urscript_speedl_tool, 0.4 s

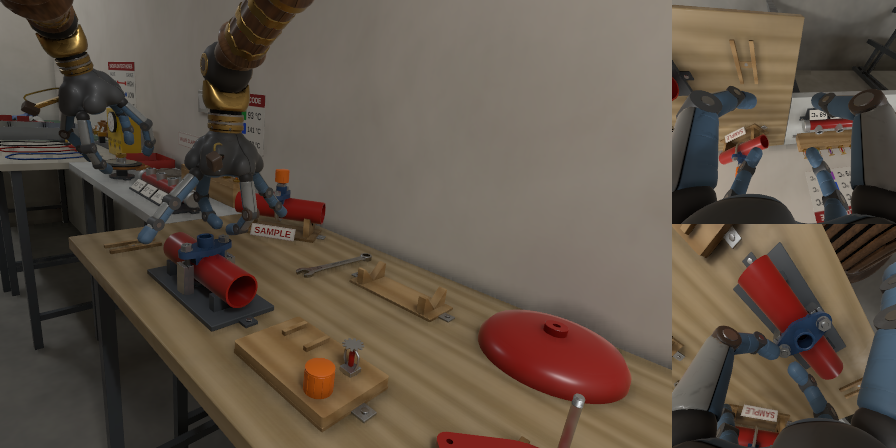R -184 244 712, 0 100 0, -78 0 63, 23, tips 0 -21 163, 146 0 158, 0 21 163, -144 0 159. L -481 152 925, 18 91 38, -98 19 0, 110, tips 0 65 179, 64 0 179, 0 -65 179, -65 0 178. Base. Camera 1238, 3 29 96, 100 -9 0

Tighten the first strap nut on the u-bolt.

speedl(in_tool([0.001, 0.000, 0.040, 0.00, 0.00, -0.09]), a=5) # right
rq_move(225) # right
set_thumb([0.000, 0.000, 0.000]) # right
set_index([0.000, 0.000, 0.000]) # right
set_middle([0.000, 0.000, 0.000]) # right
set_ring([0.000, 0.000, 0.000]) # right
speedl(in_tool([0.000, 0.000, 0.000, 0.00, 0.00, 0.00]), a=5) # left
rq_move(111) # left
set_thumb([0.000, 0.000, 0.000]) # left
set_index([0.000, 0.000, 0.000]) # left
set_middle([0.000, 0.000, 0.000]) # left
set_ring([0.000, 0.000, 0.000]) # left
set_base([0.000, 0.000, 0.000])
